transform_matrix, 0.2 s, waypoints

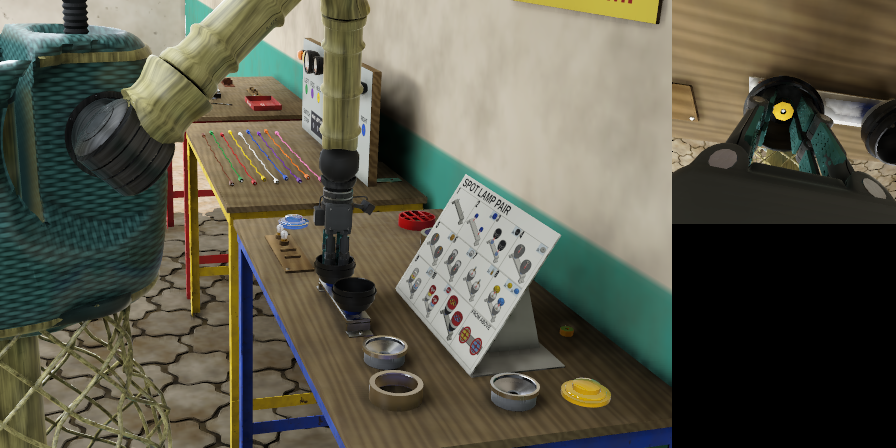R 558 -69 76, -1 1 -100, -37 -93 -1, 29. Base. Camera -313 -1633 751, 46 83 -31, 88 -48 3
matrix: 0.931 -0.365 -0.006 0.558 -0.365 -0.931 0.013 -0.069 -0.010 -0.010 -1.000 0.076; gripper: 0.029
base: 0.000 0.000 0.000

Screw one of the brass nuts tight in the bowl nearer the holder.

matrix: 0.992 0.123 -0.005 0.558 0.123 -0.992 0.003 -0.068 -0.005 -0.003 -1.000 0.077
